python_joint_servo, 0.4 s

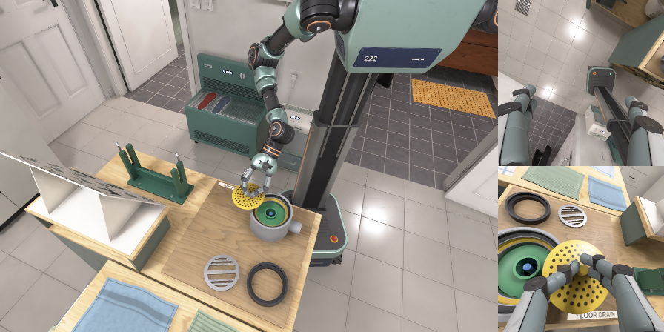R joints -43 23 121 -27 -52 134, 312 -413 155, 55 -44 -70, -30 -90 33, 4, tips 0 -10 145, 12 6 146, -12 16 147. L joints 12 121 139 -59 76 -49, 314 327 536, 0 0 -100, 0 -100 0, 126, tips 0 75 145, 12 -74 147, -12 -74 147. Torso joints 933. Camera 845 -447 915, -65 3 -76, 2 100 2
right.servo_j([-0.759, 0.398, 2.104, -0.473, -0.907, 2.335])
right.gripper.move(0.004)
right.move_thumb(0.000, -0.010, 0.145)
right.move_index(0.012, 0.006, 0.146)
right.move_middle(-0.012, 0.016, 0.147)
left.servo_j([0.216, 2.115, 2.421, -1.036, 1.331, -0.847])
left.gripper.move(0.126)
left.move_thumb(0.000, 0.075, 0.145)
left.move_index(0.012, -0.074, 0.147)
left.move_middle(-0.012, -0.074, 0.147)
torso.move(0.933)

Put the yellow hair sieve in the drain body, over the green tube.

right.servo_j([-0.662, 0.118, 2.080, -0.481, -0.806, 1.956])
right.gripper.move(0.000)
right.move_thumb(0.000, -0.007, 0.144)
right.move_middle(-0.012, 0.011, 0.146)
left.servo_j([0.216, 2.116, 2.421, -1.035, 1.330, -0.847])
